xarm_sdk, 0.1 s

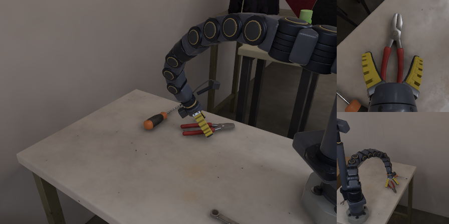R 366 215 19, -4 -52 -85, -100 4 2, 73. Camera -398 450 526, 86 -13 -50, -16 -99 -1
arm.set_servo_cartesian([365.7, 215.3, 18.9, 178.7, -31.4, -91.7])
arm.set_gripper_position(708)

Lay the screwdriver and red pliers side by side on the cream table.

arm.set_servo_cartesian([365.5, 215.5, 17.8, 178.7, -31.4, -91.7])
arm.set_gripper_position(698)
